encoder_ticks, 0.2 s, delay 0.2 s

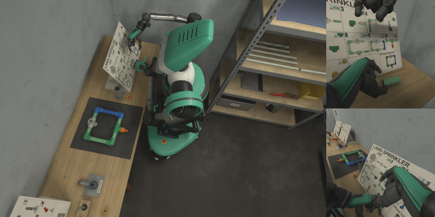R joints 113 131 -101 135 120 -62 -8, 295 -327 217, -6 50 -86, 96 26 8, 29, tips 15 16 124, 15 77 126, 6 44 74, -10 40 66, -22 39 59. L joints 41 -5 -91 94 -9 -47 102, 247 -347 45, -16 -70 -69, -91 37 -17, 25, tips 15 -19 124, 15 -75 125, 6 -43 74, -10 -40 66, -21 -39 59. Torso joints 243. Base. Camera 254 639 1305, -10 -42 -90, -99 9 7
3328,3539,904,3583,3409,1348,1952,29,15,16,124,15,77,126,6,44,74,-10,40,66,-22,39,59,2516,1990,1008,3114,1946,1510,3207,25,15,-19,124,15,-75,125,6,-43,74,-10,-40,66,-21,-39,59,243,0,0,2048

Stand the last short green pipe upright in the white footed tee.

3328,3539,904,3584,3408,1348,1952,29,15,16,124,15,77,126,6,44,74,-10,41,66,-21,39,59,2478,1926,999,3005,1896,1552,3226,24,15,-20,124,15,-75,126,6,-43,74,-10,-41,66,-21,-39,59,243,0,0,2048
